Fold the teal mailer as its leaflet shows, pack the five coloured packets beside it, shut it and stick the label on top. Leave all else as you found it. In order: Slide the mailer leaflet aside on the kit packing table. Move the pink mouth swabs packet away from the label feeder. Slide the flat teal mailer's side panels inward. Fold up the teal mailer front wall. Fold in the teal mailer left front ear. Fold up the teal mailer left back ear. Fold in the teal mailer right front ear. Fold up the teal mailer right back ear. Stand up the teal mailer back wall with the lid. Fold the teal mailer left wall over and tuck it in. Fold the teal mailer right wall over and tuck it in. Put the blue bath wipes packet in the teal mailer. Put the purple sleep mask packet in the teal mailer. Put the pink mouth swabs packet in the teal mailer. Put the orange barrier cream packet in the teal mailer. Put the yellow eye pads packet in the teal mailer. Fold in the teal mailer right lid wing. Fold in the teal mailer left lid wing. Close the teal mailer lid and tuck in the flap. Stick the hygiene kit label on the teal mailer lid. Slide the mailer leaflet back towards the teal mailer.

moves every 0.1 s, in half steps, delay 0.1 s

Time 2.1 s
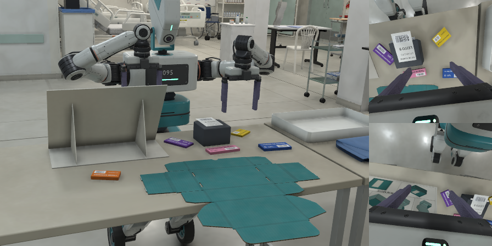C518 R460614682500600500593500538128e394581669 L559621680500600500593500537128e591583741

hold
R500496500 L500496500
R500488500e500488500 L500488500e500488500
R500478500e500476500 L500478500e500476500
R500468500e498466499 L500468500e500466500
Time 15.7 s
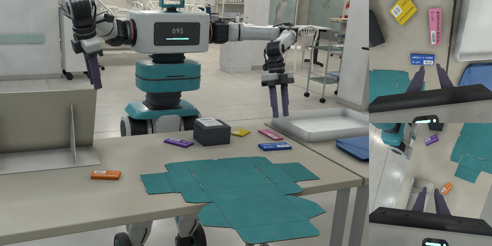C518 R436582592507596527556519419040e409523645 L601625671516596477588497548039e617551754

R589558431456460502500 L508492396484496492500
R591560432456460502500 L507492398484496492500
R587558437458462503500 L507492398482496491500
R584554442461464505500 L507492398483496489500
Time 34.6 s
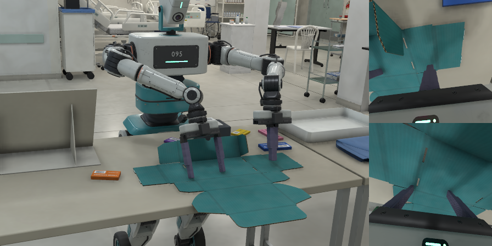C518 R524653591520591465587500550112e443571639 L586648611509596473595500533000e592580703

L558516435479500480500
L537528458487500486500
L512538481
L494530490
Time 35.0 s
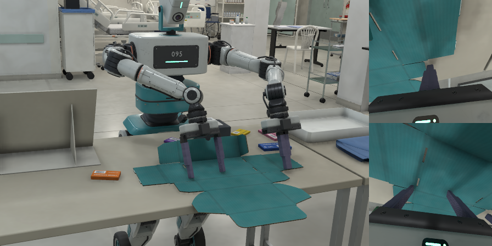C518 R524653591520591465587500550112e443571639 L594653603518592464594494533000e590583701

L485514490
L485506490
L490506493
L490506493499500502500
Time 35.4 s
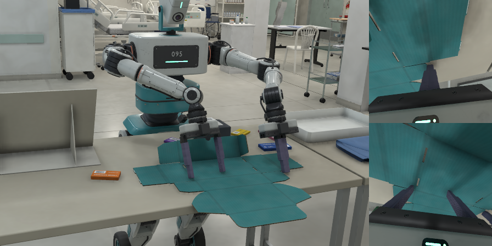C518 R524653591520591465587500550112e443571639 L593654602519591464594494533000e588584700

L490504493
L490500493
L490494493
L488484492
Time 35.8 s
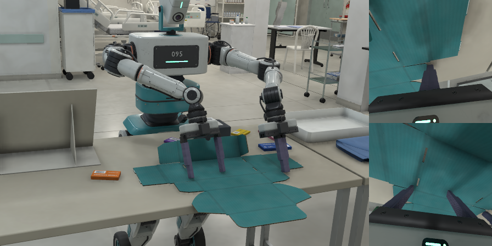C518 R524653591520591465587500550112e443571639 L593653602519591463594493534000e589583700

L485476490
L480468487500502504500
L473464486498502508500
L463464481495500513500
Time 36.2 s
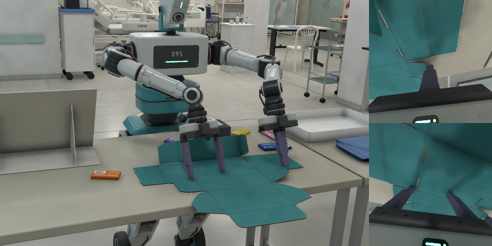C518 R524653591520591465587500550112e443571639 L590645602518591463594495533000e589580700

L453472478495500518500
L444492469495502518500
L438512464495502518500
L437514465495500518500
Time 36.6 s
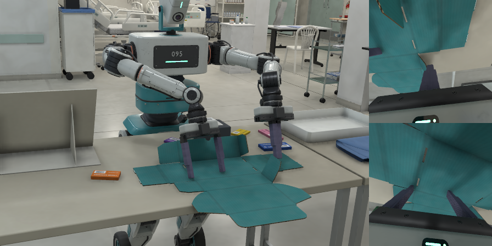C518 R524653591521591465587500550112e443571639 L580641597507591460594507533000e586579698

L440502469493500519500
L440510472493500519500
L441524474494500520500
L448542478497500514500
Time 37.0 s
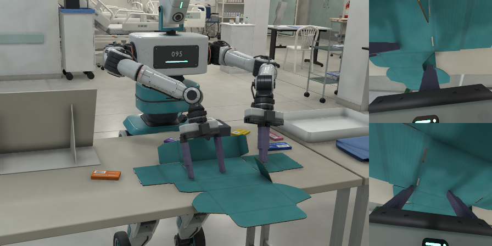C518 R524653591520591465587500550112e443571639 L567643592495589455592522533000e582582695

L458554481498500508500
L473548486498500504500
L488536492
L498522495
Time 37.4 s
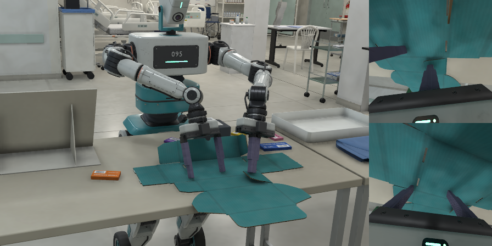C518 R524653591520591465587500550112e443571639 L560651590492588454591525532000e579587694

hold
hold
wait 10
L510488498500500500500
R491550509 L520468501498500499500
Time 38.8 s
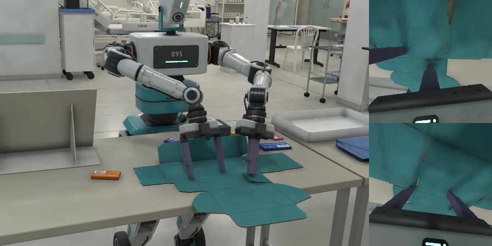C518 R524653591521591465587500550112e443571639 L561650590492588453591525532000e580586694

R501512498 L533458506500500496500
R506466488507496504460 L537460508504500493500
R485426499504496502460e477454502 L524440506503500495500
R452406523500498500460e436434498 L503422508502502496540
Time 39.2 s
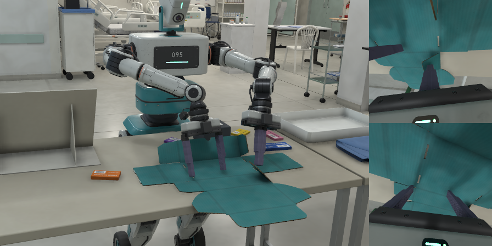C518 R524646590519593468586500551112e443566639 L567640591495589454592522532000e584580696

R433412538500500500500e419436501 L466446532507512486540
R433422542504502502460e422444507 L433486556513522475540
R437448557509504505460e436458510 L428510562513522475540
R437478574516508508460e448474509 L439522554511518479528
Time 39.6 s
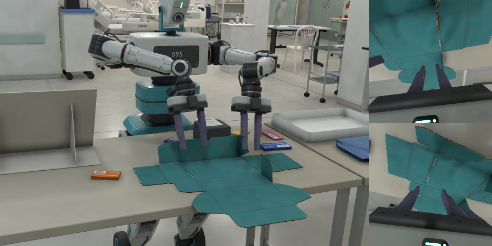C518 R510630600518593470586500550072e426554640 L556633601503592460597506522052e584574697

R438508590521514511460e463488506 L463550533509512487500
R442528600528516512460e471496503 L485572512505506496500
R442538605529516513467e474502502 L498578504
R444538604528516515500e479506501 L500566500
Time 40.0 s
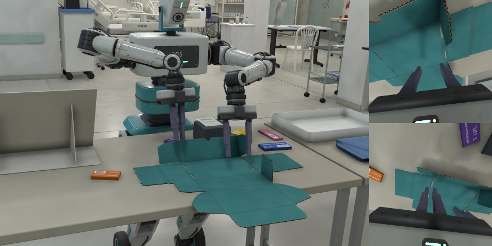C518 R497634620508599485591498541000e418553641 L551646605506593463599500516062e583579696

R452546590525514513500e485512499 L500548500
R462556570520512510500 L500532500
R477570540 L500522500
R492576516505502503500 L499520502
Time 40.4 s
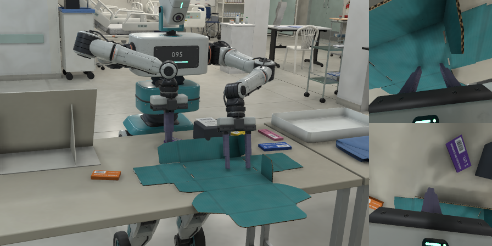C518 R489645635501600498594500533000e416557640 L551653605506593463599500516062e583583696

R497552505 L497528505
L496538507
R501502498 L498540508
hold
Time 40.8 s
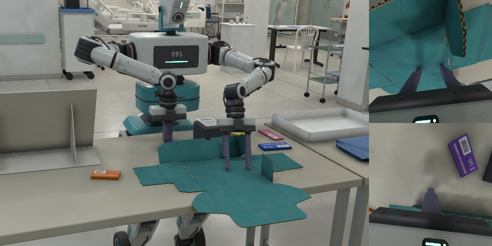C518 R488651636501600499594500533000e417560639 L551653605506592461599500516062e583583696

hold
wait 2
R503504495
hold
hold
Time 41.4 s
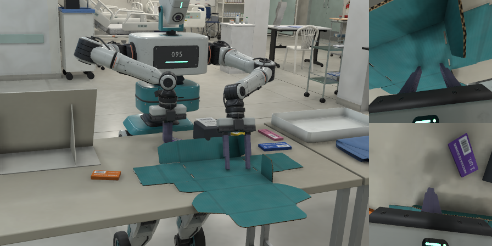C518 R489652635501600499594500533000e417560639 L551653605506592461599500516062e583583696

hold
R499500488
R497500476 L500540509
R487502451
R479502426
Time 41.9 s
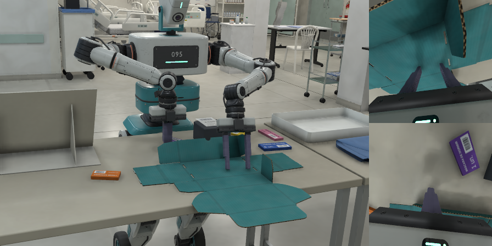C518 R488651632501600499594500533000e416561639 L551653605506592461599500516062e584583696

R482496417
R498490416501500498500
R533482423503500490500e525506495
R565476430505500482500e542508492
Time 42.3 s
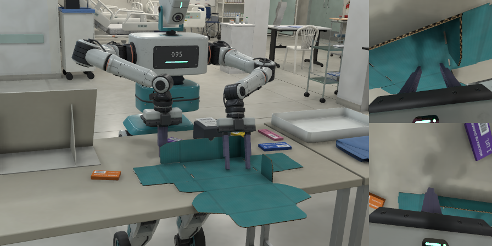C518 R486650615502600500594498533000e417563639 L551653605506592461599500516062e584583696

R588478455506500480500e551514493
R593488485506500480500e550514494
R585498510
R569504524500502496500
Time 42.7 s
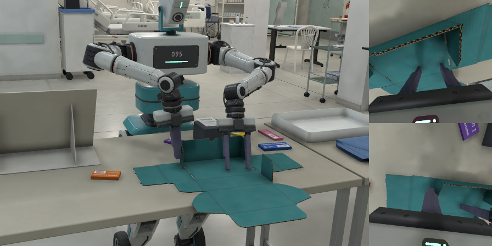C518 R504646608516599505593484533000e429566638 L551653605506592461599500516062e584583696

R553510541
R538516549
R521518542
R510514530
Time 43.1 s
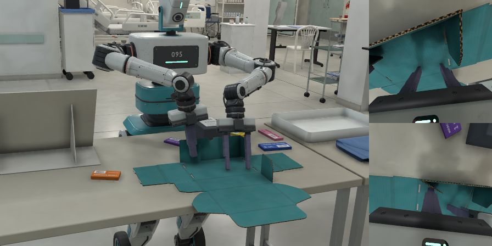C518 R514647618516599504593483532000e433566638 L551653605506592461599500516062e584583696

R503510515
R500506504
hold
hold
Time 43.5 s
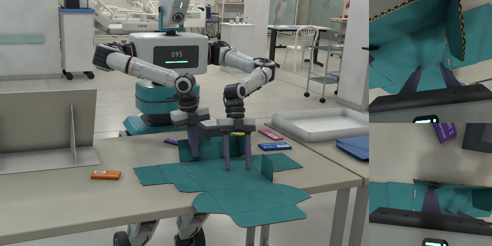C518 R515648621517599504593483532000e433566638 L551653605506592461599500516062e584583696

hold
hold
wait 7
R495494475 L503540508
R485486454 L504540509
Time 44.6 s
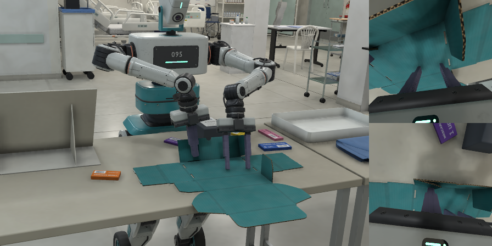C518 R514648619517599504593483532000e433566638 L551653605506592461599500516062e584583696

R469484446
R455490448
R441496458498500504500
R434504466495500509500e462488503
